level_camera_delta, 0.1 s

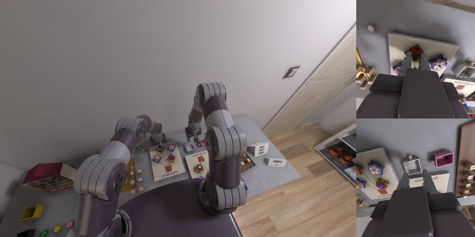R 94 756 452, 0 100 -1, 96 0 27, 38. L -127 807 422, 0 100 1, 96 -1 29, 23. Base. Head -17 50. Camera 867, 0 76 64, 100 0 0

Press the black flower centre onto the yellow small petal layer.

R500500501500500500500 L500493499500500500499 B500500500 E501500
